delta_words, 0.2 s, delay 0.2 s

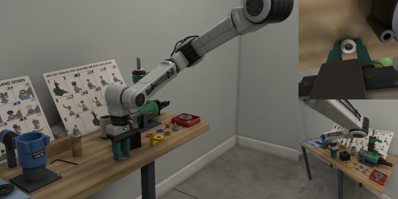R -116 542 1154, 0 100 0, 66 0 75, 34. Camera 555, -1 28 96, 100 3 0

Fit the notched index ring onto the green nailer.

R right 1 up 62 away 2 tipaway 0 close 33
